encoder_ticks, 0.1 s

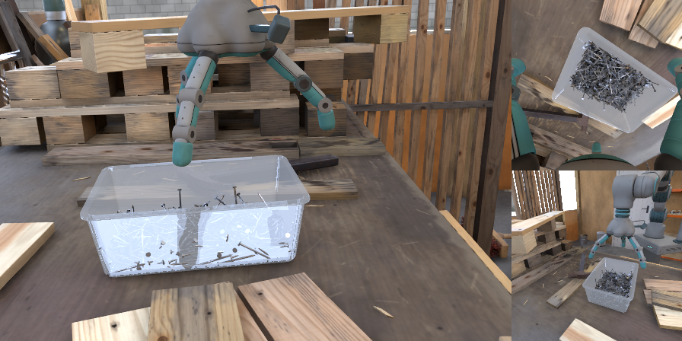R joints -42 32 10 69 0 70 -10, 552 387 153, 0 0 -100, 61 79 0, 184, tips 0 -128 162, 112 64 164, -112 64 164. Camera 56 832 328, 68 -66 -32, -71 -71 -3
1571,2413,2160,2828,2049,2840,1930,184,0,-128,162,112,64,164,-112,64,164

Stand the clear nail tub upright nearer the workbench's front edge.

1570,2410,2162,2833,2049,2835,1930,184,0,-128,163,112,64,163,-112,64,163
